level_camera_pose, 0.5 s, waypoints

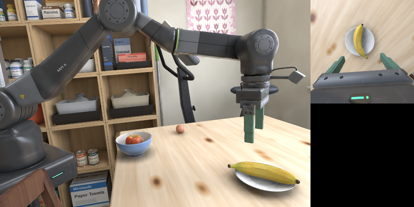R 258 188 488, 0 100 0, -63 0 -78, 110. Camera 338, -1 18 98, 100 8 0
R565547372500600500437500422110

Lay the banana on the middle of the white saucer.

done
